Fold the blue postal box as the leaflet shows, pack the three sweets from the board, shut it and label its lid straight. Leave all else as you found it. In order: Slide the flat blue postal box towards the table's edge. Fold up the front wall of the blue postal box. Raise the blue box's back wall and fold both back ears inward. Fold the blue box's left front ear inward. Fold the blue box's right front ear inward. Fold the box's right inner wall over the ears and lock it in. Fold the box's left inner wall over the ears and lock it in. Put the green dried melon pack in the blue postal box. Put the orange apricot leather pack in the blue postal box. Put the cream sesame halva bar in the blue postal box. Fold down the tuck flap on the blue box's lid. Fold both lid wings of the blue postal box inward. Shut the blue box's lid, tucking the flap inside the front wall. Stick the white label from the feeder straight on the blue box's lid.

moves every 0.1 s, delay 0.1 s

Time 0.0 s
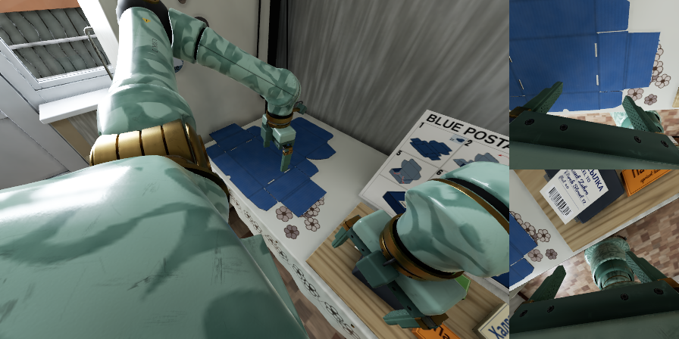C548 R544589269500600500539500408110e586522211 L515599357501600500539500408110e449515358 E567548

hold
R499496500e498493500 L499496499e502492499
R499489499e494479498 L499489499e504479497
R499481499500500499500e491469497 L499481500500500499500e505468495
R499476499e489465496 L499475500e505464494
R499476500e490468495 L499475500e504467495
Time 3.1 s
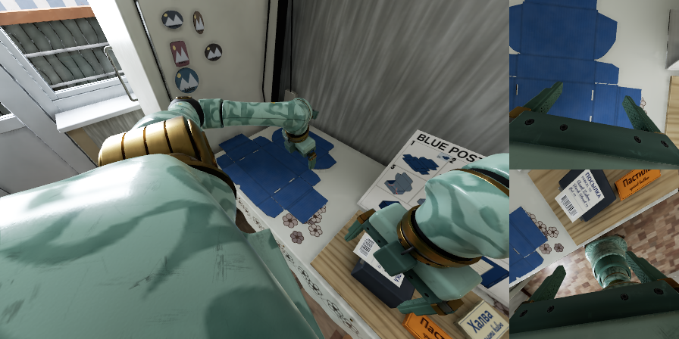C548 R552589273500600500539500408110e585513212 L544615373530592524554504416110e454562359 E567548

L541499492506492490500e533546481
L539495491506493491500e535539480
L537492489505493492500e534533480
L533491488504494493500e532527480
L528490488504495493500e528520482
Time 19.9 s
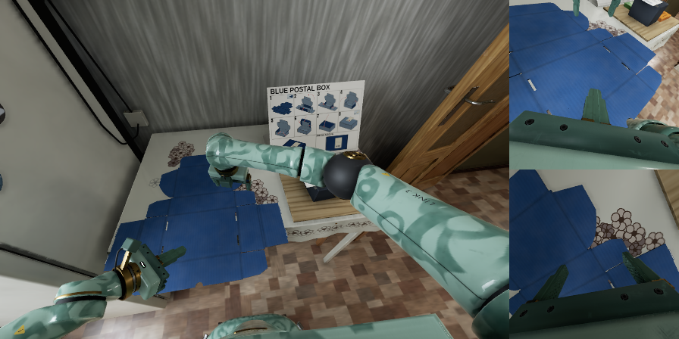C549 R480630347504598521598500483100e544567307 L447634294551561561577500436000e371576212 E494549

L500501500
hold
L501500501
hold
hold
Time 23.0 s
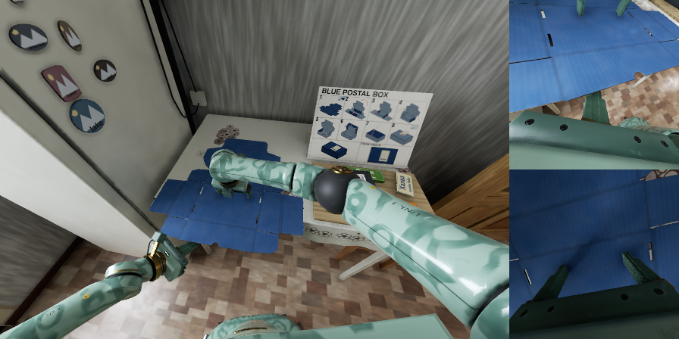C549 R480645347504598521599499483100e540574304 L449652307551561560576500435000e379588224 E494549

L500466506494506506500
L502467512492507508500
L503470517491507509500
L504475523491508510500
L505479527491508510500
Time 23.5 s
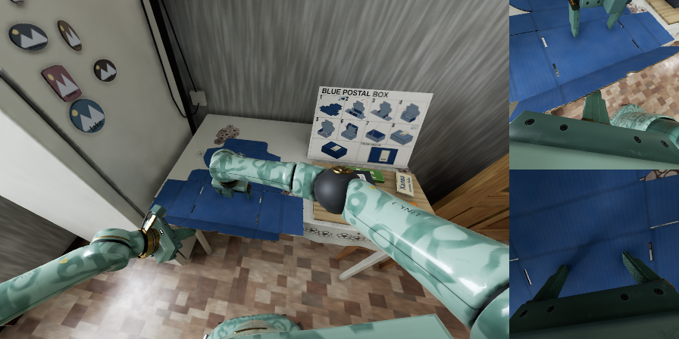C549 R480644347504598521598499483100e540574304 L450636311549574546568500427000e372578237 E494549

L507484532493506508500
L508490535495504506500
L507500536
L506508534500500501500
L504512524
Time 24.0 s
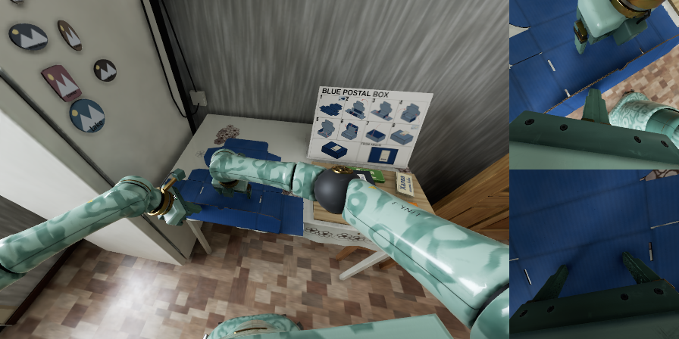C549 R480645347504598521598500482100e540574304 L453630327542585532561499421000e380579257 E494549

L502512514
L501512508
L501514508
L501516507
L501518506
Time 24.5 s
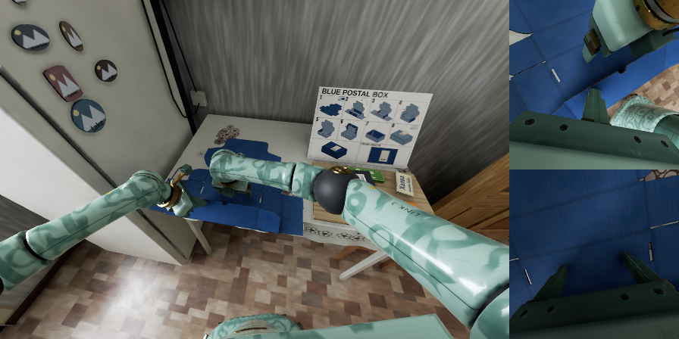C549 R481645348504598522598499482100e540574304 L454635334542585532561500421000e384582262 E494549

L500517505
L500515504
hold
hold
hold
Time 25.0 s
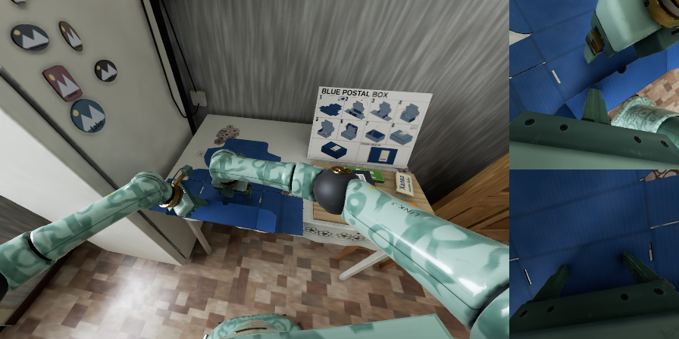C549 R480645348504597522598500482100e540574304 L454636335542584533561500421000e385583262 E494549

hold
hold
L500511501
L500511501
L500510500
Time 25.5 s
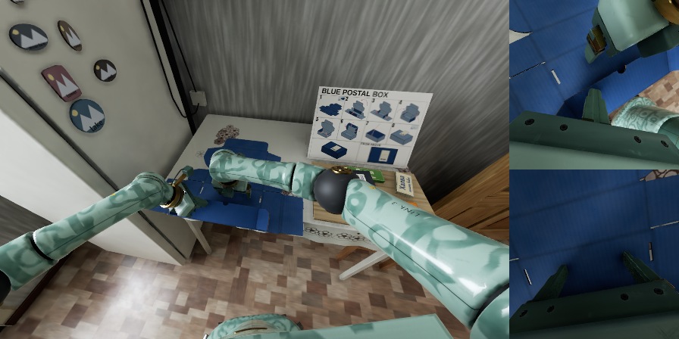C549 R480645348504598521598499482100e540574304 L454637335542584533561500421000e385583262 E494549

L500506498
L498490489
L496475477499500500500
L493477464500500498500
L492488457502500497500
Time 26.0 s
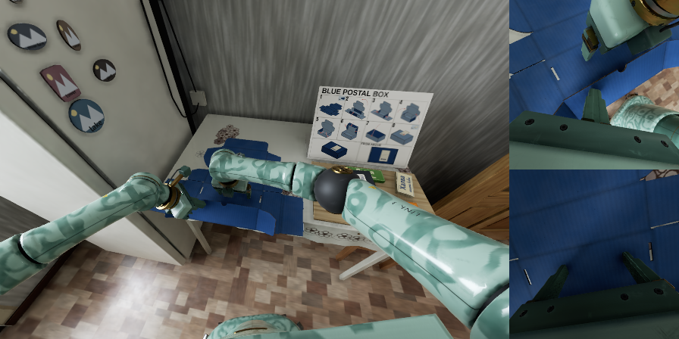C549 R480644347504598521598499482100e540574304 L454632330542585533561501421000e382580259 E494549

L494495463503498495500
L496496474504497494500
L498498487503498496500
L499500496
hold
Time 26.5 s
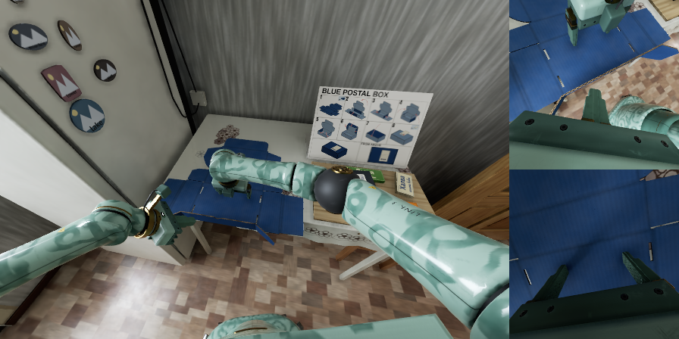C549 R480645347504598521598499482100e540574304 L451628314547579540564501423000e372575244 E494549

hold
hold
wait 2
L500501502
hold
hold
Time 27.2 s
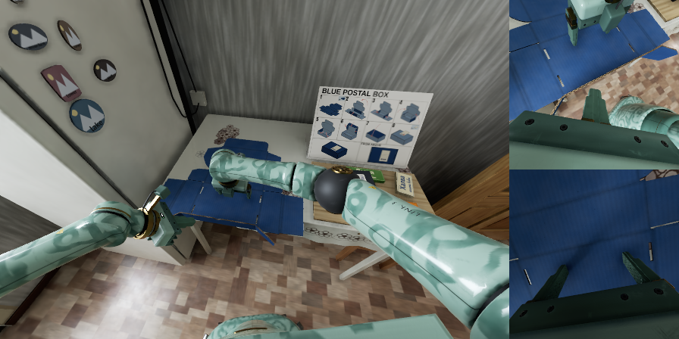C549 R480645347504598521598499482100e540574304 L451628314547579539564500423000e372575244 E494549

hold
R511490499499499503500 L498496503491489505500
R522473500499497506491 L496491506484478509500
R533467503499493513500 L496487507482474511500
R540474502498489519487 L497488506481474511510
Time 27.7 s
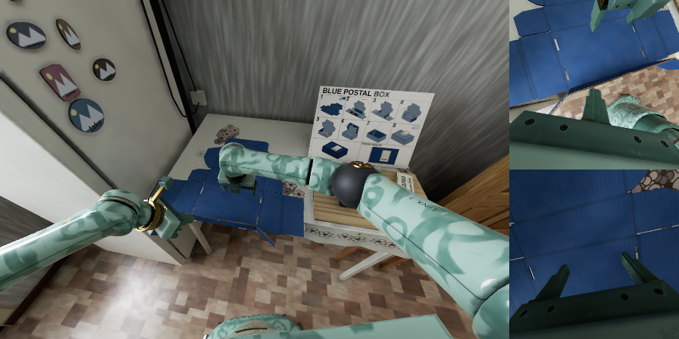C549 R487637347497598520599506486091e550572305 L450626315532588535579495439000e375577248 E494549

R544478503498487522500e579499490 L500489510482475511508
R545479503498487523492 L505493516483477511514
R545479502497487522500 L514505525486481509500
R544479502497487522491 L520519530490486507508
R542482506498486524500 L514537520494492504500
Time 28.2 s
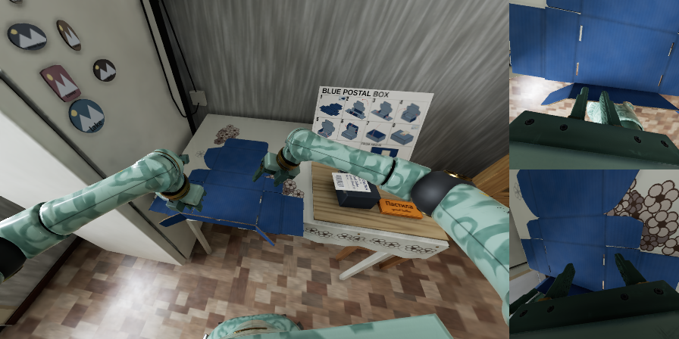C549 R510625348455589510589545507065e589572299 L453625324505599513597498477029e390576273 E494549

R539487509498486525491 L505548507
R534493513498485525500 L500540500
R528498516498485526494 L500524499502501499500
R516506516498488523500 L500514500509500498500
R505512513499491517500 L499508500516500497500
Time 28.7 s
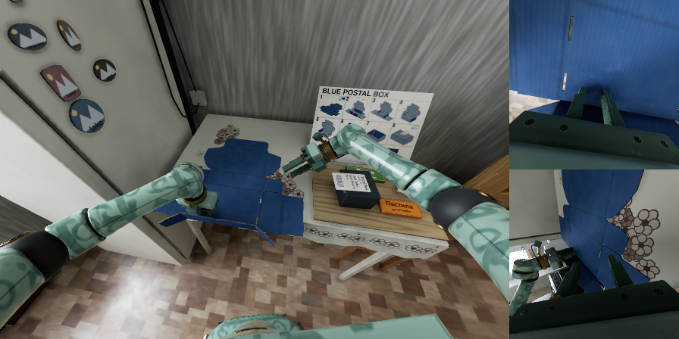C549 R529622355419558490555580524050e597576292 L456643328502599512598500482030e400584275 E494549

R499509506500495509500 L499506499519500497500
L500506499519500497500
L501505499518500496500
R500500499 L500504499517500496500
L500503499511500498500
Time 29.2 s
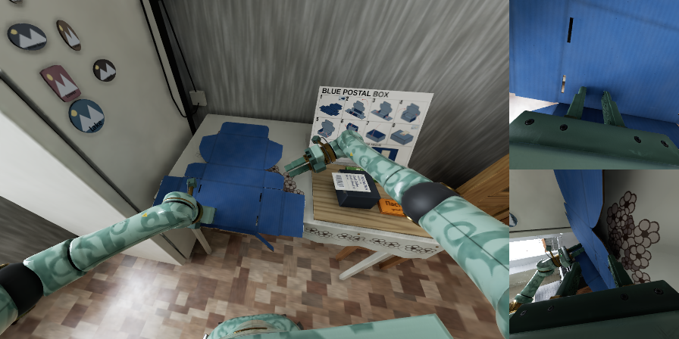C549 R529625357414548484543586527050e586578297 L456646328508589545598500482030e393590263 E494549

hold
L500501500
hold
R498502500500500500491
R486511500499499500500
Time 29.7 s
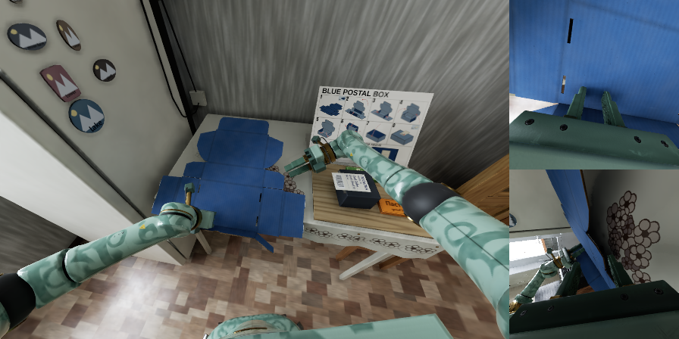C549 R529625357414548484543586527047e587578297 L456646328509586550598500482030e392591259 E494549

R473520499497499501500
R469521497
R473516495500500500473
R485508496
R494503498
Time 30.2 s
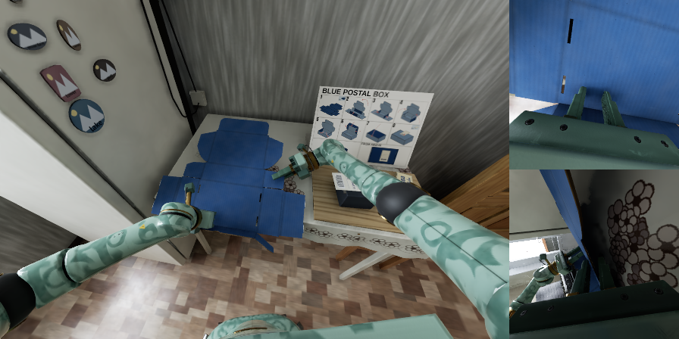C549 R516633356413547482542587526014e575581299 L456646328509586550598500482030e392591259 E494549

hold
R499500500499500499493
R500496499500500499493
R501493497500500499500e512506493
R500490497e512505493
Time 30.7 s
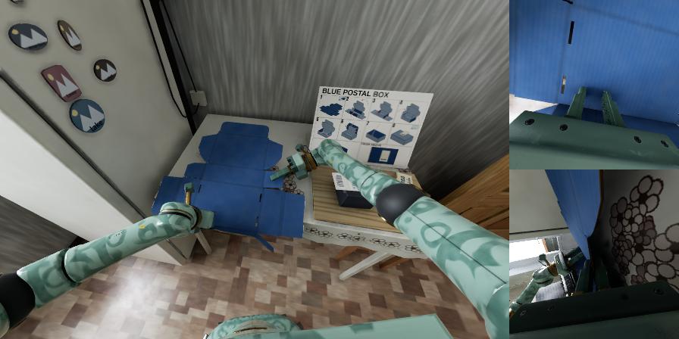C549 R515632355414547482542587525006e575581299 L456646328509586550598500482030e392591259 E494549

R499491497501500499500e511502495 L500500500498500500513
R499499499504503493495 L501492500488500502500
R499508501507506487500 L503483501478500504526
R499510501508507484500 L505481506477500505500
R498508499509507483500 L505483513481500504527
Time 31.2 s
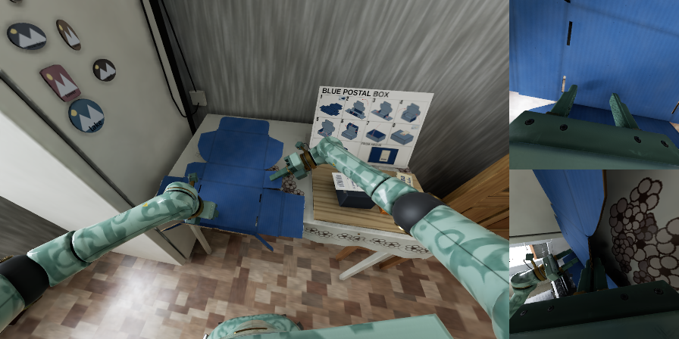C549 R514632355420559491555579528002e583583295 L456642329506595531598500482060e395588266 E494549

R497505497509508483500 L506488524
R497504496508509483500 L507494532498500500513
R496504496506509483500 L505504528501500500500
R496503497505509484500 L503512519502500500500
R498502498504505490500 L502515510
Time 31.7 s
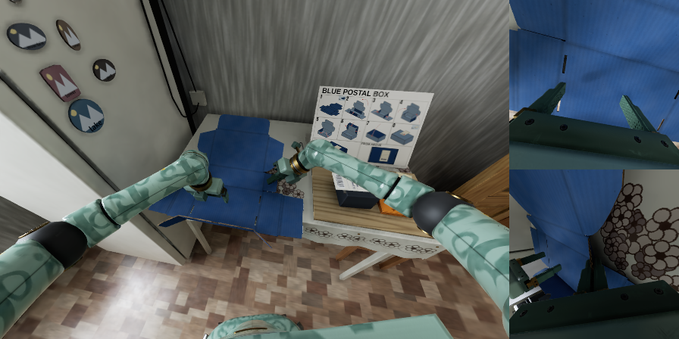C549 R512635353442581511580554524002e591580293 L460640342503598519598500483100e406584279 E494549

R499501499503502495500 L501513503
R498501497505505492500 L500507500
R496500495509509487500 L499505499
R494498493511511486500
R494499493511511486500
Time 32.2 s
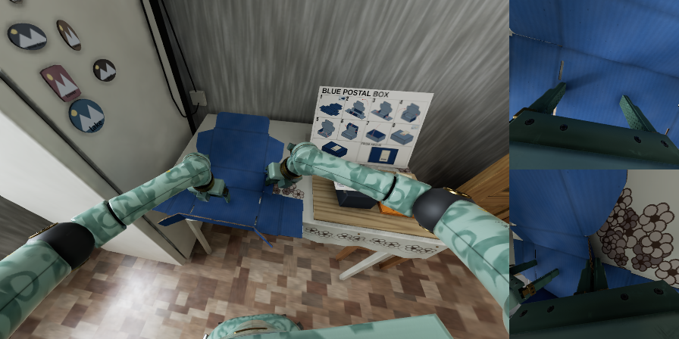C549 R511634351461588528592535517002e591579294 L460643344504598520598500482100e409585280 E494549

R494500493510512486500
R493501493509513486500
R492502492509514487500
R492504491508514488500
R491508488504516490500
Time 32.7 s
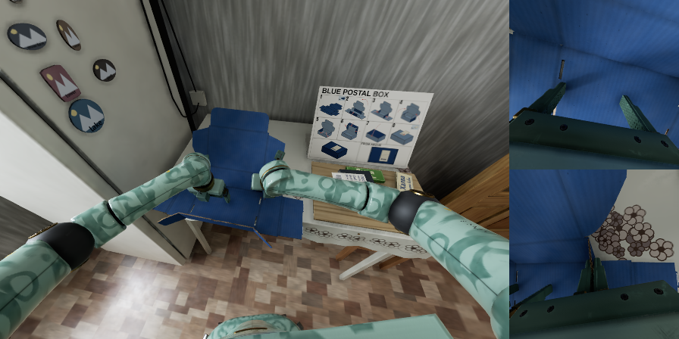C549 R508633348496585553599509494002e580583296 L460643344504598520598500482100e409585280 E494549

R489513483499517493500
R488520479491515499500
R488525478485513505500
R491525484487508508500
R494522490
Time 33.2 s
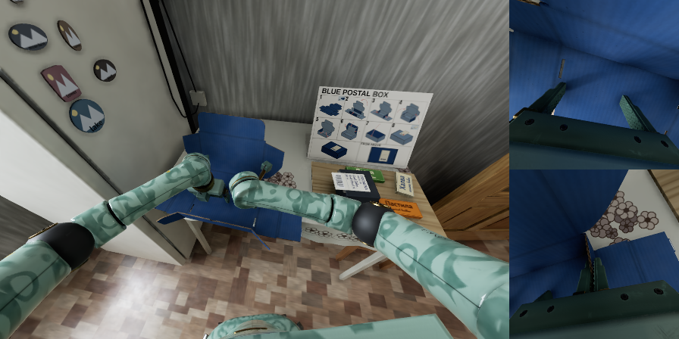C549 R504638341519586548594498466003e563591294 L460643344504598520598500482100e409585280 E494549

R496516495495499506500
hold
hold
hold
R498510499497499503500 L492489500499497499475
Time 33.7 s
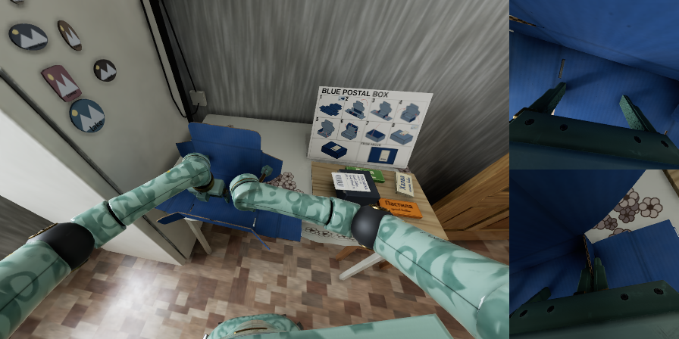C549 R503640340517587546594501465002e562592293 L460643344504598521598500482100e409585280 E494549

R498510499498499503500 L484476500498492498500
R498510499499499502500 L472476503497482494500
R498510499499499501500 L463484507496473491500
R498510499498499498500 L459489509495469490500
R499510499498500494500 L458490510494468490500
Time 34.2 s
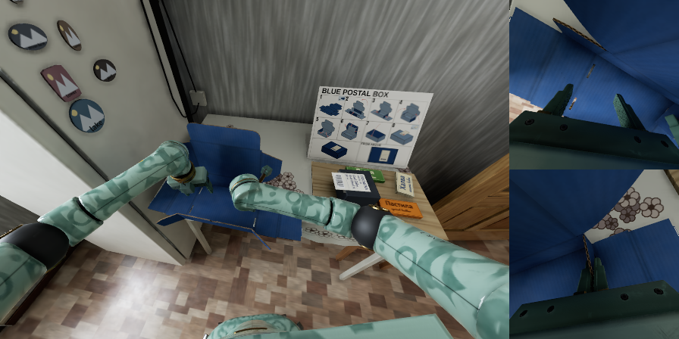C549 R503640339516587546594500465002e562592292 L446633345508598517598489514075e400581278 E494549

R499510499498500495500 L459493511494469490500
R500510499498500496500 L461497511494469490500
L464501512494469490500
L468505514494469490500
L475509520495473491500
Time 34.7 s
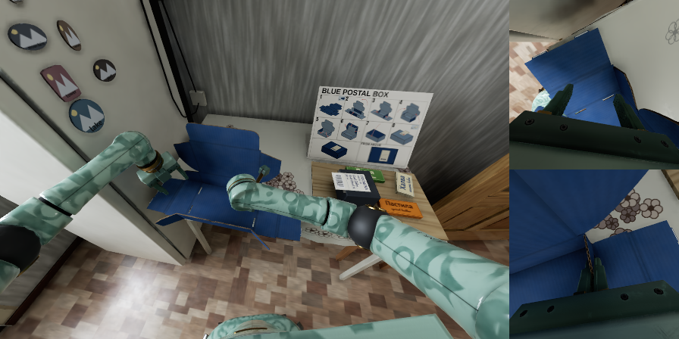C549 R502640339519587545594498466003e560592292 L425631351519597514569477569075e392577275 E494549

L483511526496478493500
L501511528496487494500
L518511526494494493500
L527509514491497491500
L527506499490498490500
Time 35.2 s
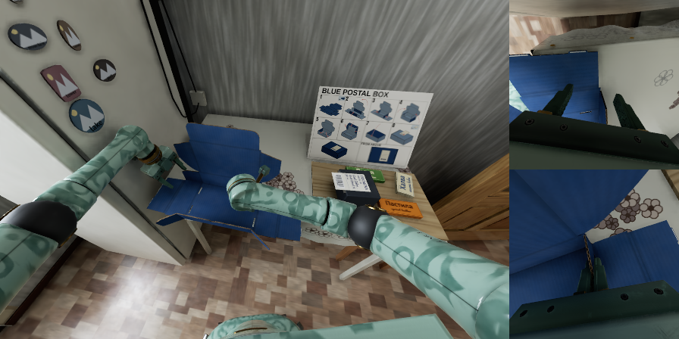C549 R502640339519587545594498466003e560592292 L425636364530595509541478588075e404575285 E494549

L514504484494499494500
L500502474499500500500
L495500470502501509500
L500499471505501517500
L507500473508506520500
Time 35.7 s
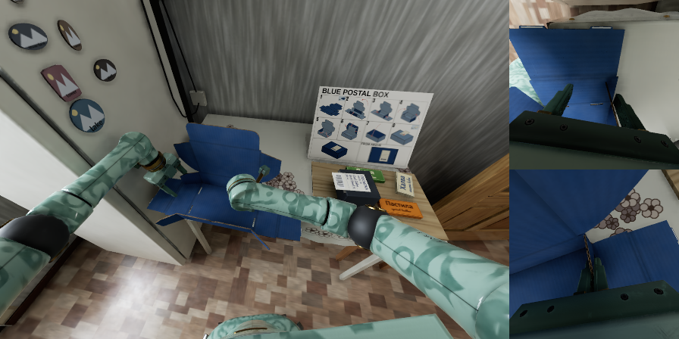C549 R502640339519587546594498466003e561592292 L429637353528596505540483590075e401579281 E494549

L511501477509513520500
L517501484509519515500
L523501490509523508500
L530502499508525504500
L535503508507525503500
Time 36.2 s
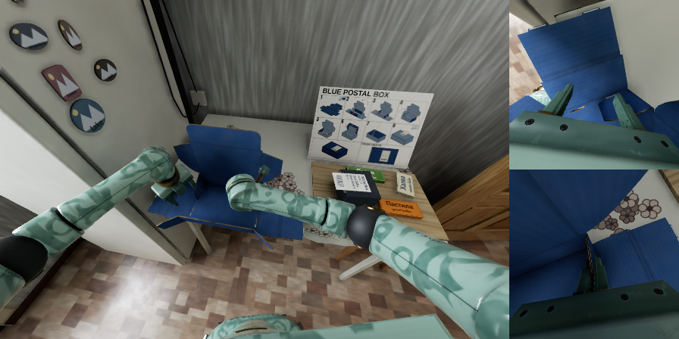C549 R503640340521587545593496464004e560592292 L436637343504598520568483571073e394582272 E494549

L532501518507524504500
L522500522507521504500
L512500515504513502500
R500509499 L504498505501504500500
L496488495498495499500
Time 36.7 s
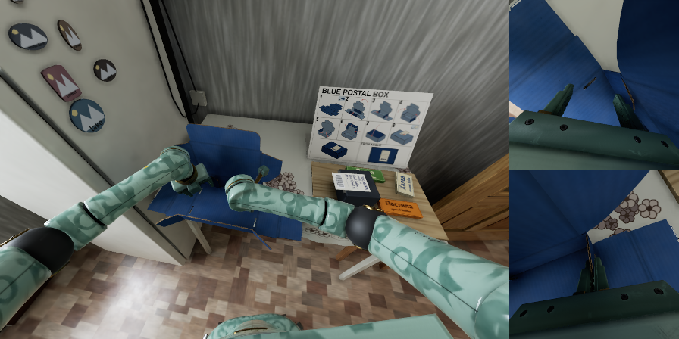C549 R502640339521586546593497464003e559592292 L448638350507596528589481542074e401584277 E494549

L490476488496489498500
L488470488496488497500
L487470488496488496491e482483499
L481476479493482493500
L475484468489476489490
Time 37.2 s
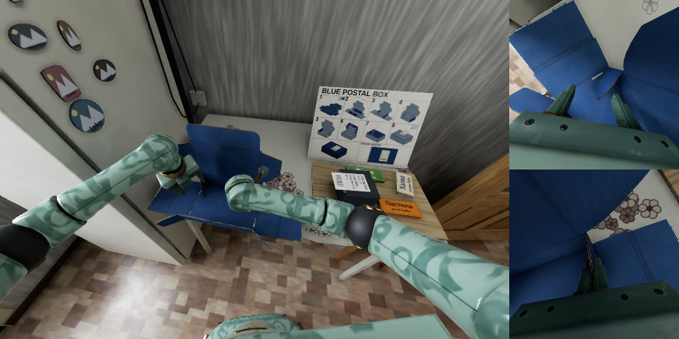C549 R502641339521586546593497464003e559592292 L443624344507597524578480560066e395579276 E494549

L473488464488473486500
L473490462489473486500
L473496458491479489500
L472503454492485492500
L472508451493488494500
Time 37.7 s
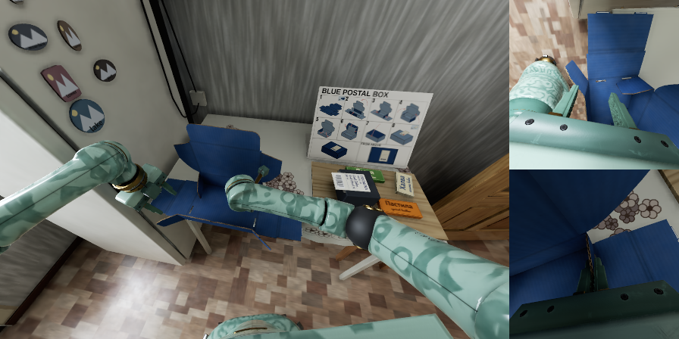C549 R502641339521586546593497464003e559592292 L429619322521597512540480589056e376571260 E494549

L475512453495489495500
L481524465496491496500
L487537479497494497500
L494548494498497498500
L500548508
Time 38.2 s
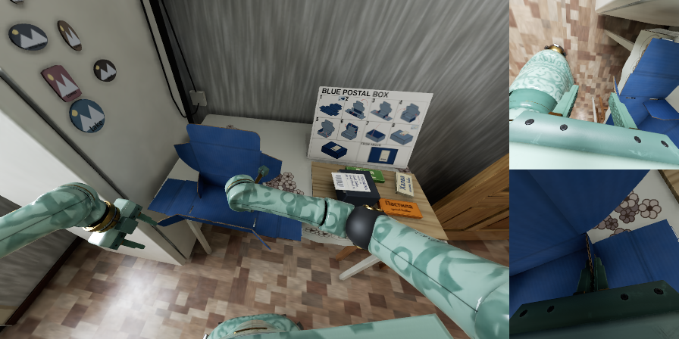C549 R502641339521586546593497464003e559592292 L419633304527596510524484596056e366565239 E494549

L506528524
L510505537
L517497545
L515493544
L521493534
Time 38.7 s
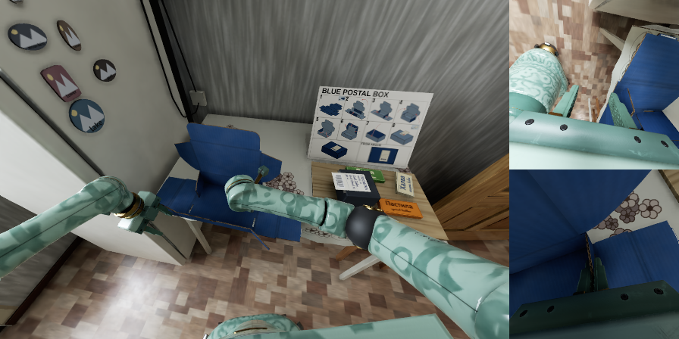C549 R502641339521586546593497464003e559592292 L424641320527596509523484596056e375577250 E494549

L530495522
L536497508
L539499497
L540500492
L537500491499500500479
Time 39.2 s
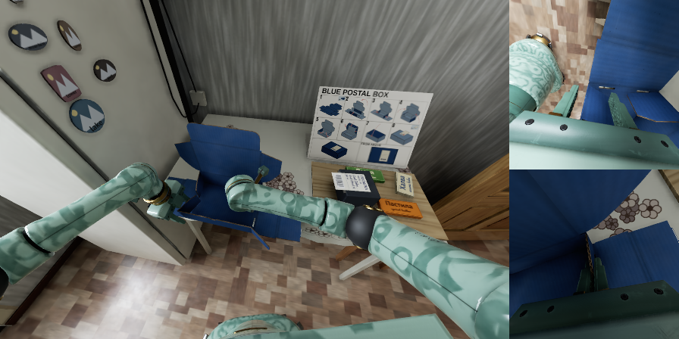C549 R502641340521586546593497464003e559592292 L442640326527596509523484596056e385581262 E494549

L524500493496500501500
L509501496492500502466
L502501497490500502500
L502500498491501501500
L501500499494501501500
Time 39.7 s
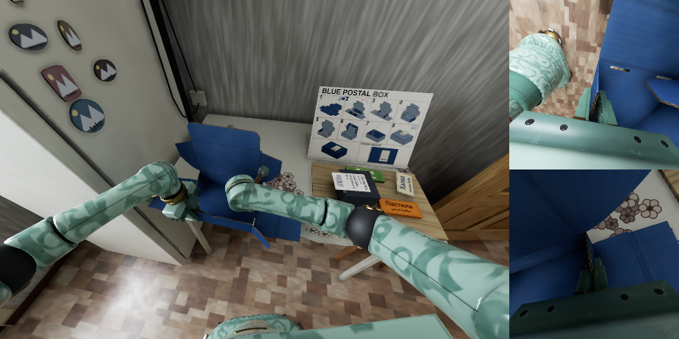C549 R502641339521586546593497464003e559592292 L451640323524597498524497597014e391583268 E494549

L499501500498500500536
L495501502
L490501503
L485501507
L480501512
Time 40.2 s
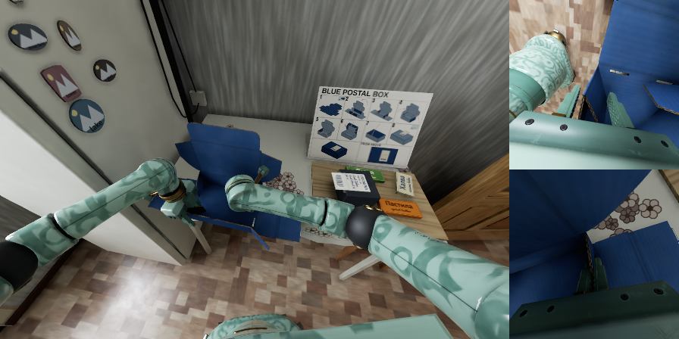C549 R502641339521586546593497464003e559592292 L448640324524597495524500597050e391582270 E494549

L478500516
L478500517
L473500514
L470501510
L479501506
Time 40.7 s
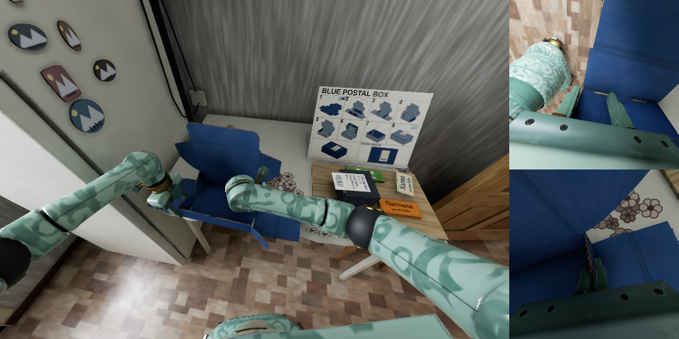C549 R502641339520586546593497464003e560592292 L435640331524597495524500597050e390579270 E494549

hold
hold
hold
L500500500
L500499500499500500494
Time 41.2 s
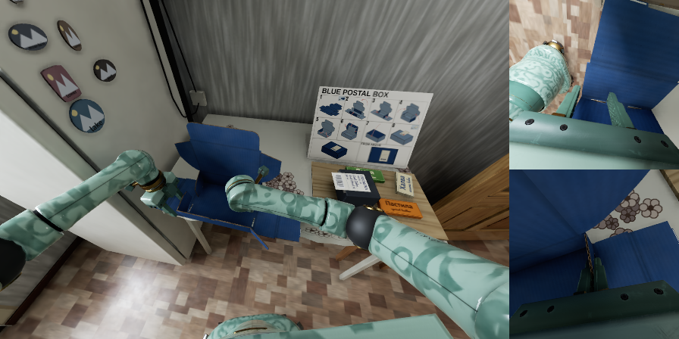C549 R502641339520586546593497464003e560592292 L431640332524597495524499597050e388579270 E494549

L501482501
L503459503500500500492e493485505
L504455504503505502500e494484506
L506465505507513505500
L506480506512522508500
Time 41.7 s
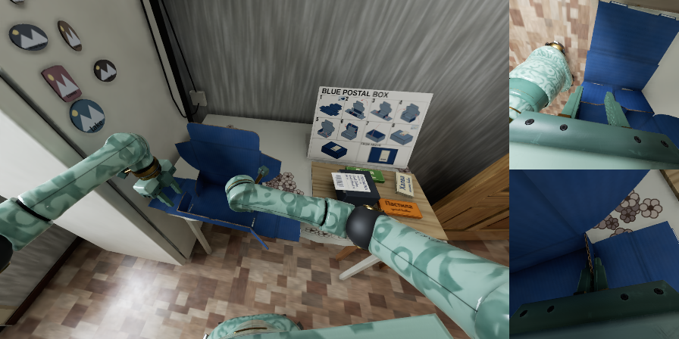C549 R502641340520586546593497464003e560592292 L433624333521598497529497596040e386574272 E494549

L504494506516530510500
R502506499497499499500 L503501506518534511500
R502504499497499501500 L504503506519534511500
R501502499496499501500 L505503506519534511500
R501501499494499501500 L506503506520534511500
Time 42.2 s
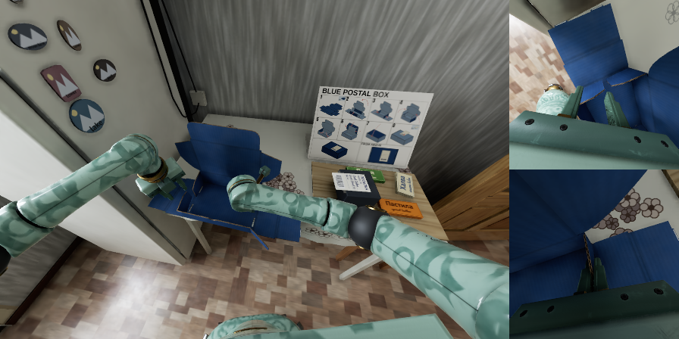C549 R502641339518587546594499465002e561592292 L436622336506598521579482559040e386574270 E494549

R501501500494499501500 L507504506520535512500
R501501500494499501500 L508504505520535512500
R500502500495500501500 L508504505520535512500
L508504506519534511500
R500503499 L507512508513524508500
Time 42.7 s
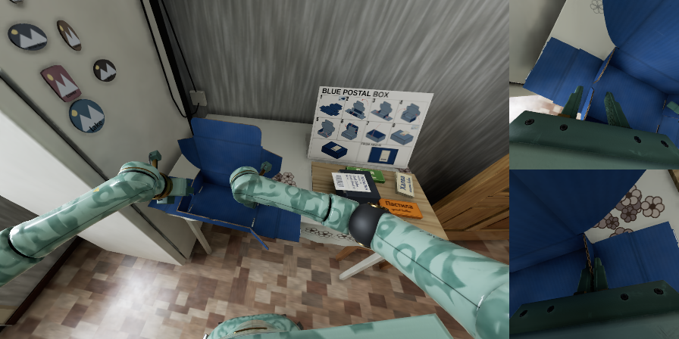C549 R503640340516591539594498465002e561591293 L440624339510585552599494491040e383579261 E494549

L506525511
L504532515
L504533515500500500497
L503525514
L502514512
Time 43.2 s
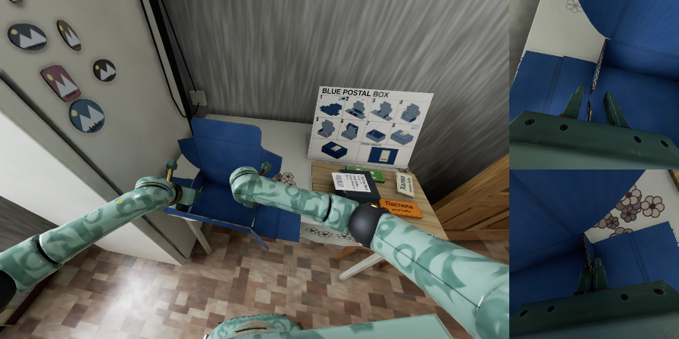C549 R502640339516591539594498465002e561591293 L443638346514581557597500475037e387584261 E494549

L502506512
L502506511500499500463
L502504508
R501503499 L500502503
hold
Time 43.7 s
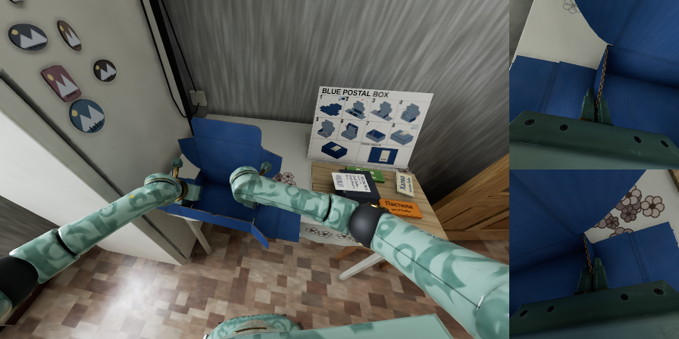C549 R503640340516591539594498465002e561591293 L444641352514581557597500476002e391586265 E494549

hold
L499503501
L498505501
hold
hold
L500500501500500500500
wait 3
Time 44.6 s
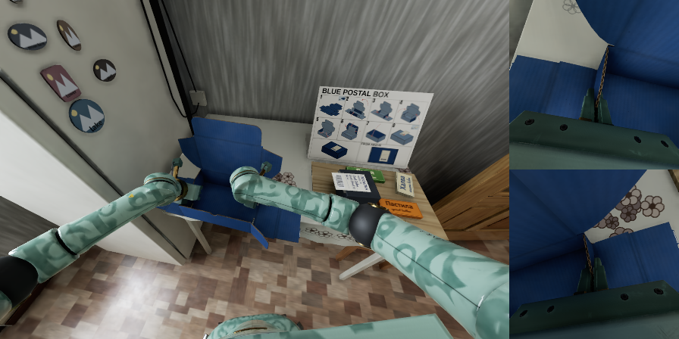C549 R503640339516591539594499465002e561592293 L443641352515581557597500475003e391586265 E494549

hold
L500500499500500500510
hold
hold
hold
R501503499499499499500
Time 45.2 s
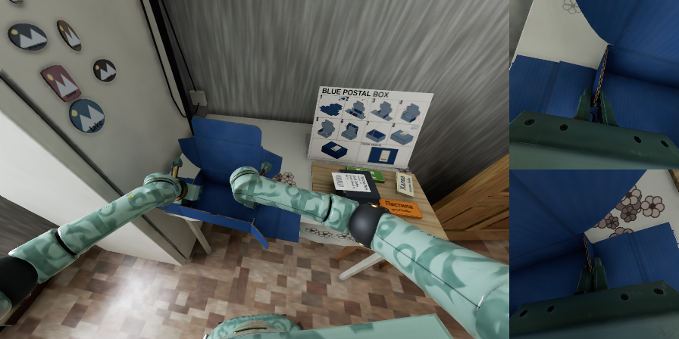C549 R503640339516591539594499465002e561591293 L443641352515581557597500475013e391586264 E494549

R501504499501499499500
R500504499502500498500
R500504499502500498500
R501504499501500499500
hold
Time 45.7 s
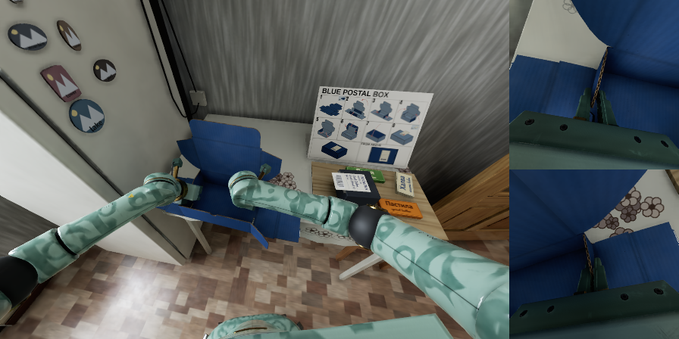C549 R502640339517589543594499465002e561592292 L443641352515581556597500475013e391586265 E494549

R501503499
L500501501500500500487
hold
L500500500
hold
